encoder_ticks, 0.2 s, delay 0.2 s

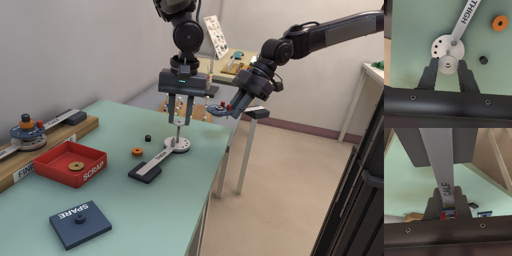R joints -47 17 -5 119 -29 -34 -5, 259 -112 924, 38 43 -82, -75 67 0, 18. L joints 60 16 -99 85 -70 -27 80, 376 16 925, 0 0 -100, 97 23 0, 31. Torso joints 945. Base. Camera 173 656 1224, 23 -87 -43, -95 -30 11
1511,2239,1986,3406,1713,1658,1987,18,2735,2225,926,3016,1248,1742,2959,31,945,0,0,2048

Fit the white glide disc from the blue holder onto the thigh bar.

1511,2239,1986,3407,1712,1658,1987,0,2718,2215,914,2982,1279,1738,2930,0,945,0,0,2048
